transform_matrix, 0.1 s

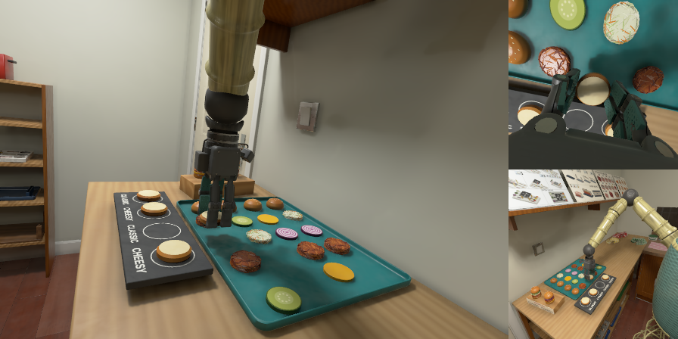R 658 -46 65, 0 0 -100, -12 -99 0, 55. Base. Camera 415 -539 285, 54 81 -21, 84 -53 14
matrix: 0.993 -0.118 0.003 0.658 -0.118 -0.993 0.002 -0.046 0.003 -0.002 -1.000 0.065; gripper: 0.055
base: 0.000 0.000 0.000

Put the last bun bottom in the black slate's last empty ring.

matrix: 0.995 -0.101 0.003 0.616 -0.101 -0.995 0.002 -0.038 0.003 -0.002 -1.000 0.086; gripper: 0.051
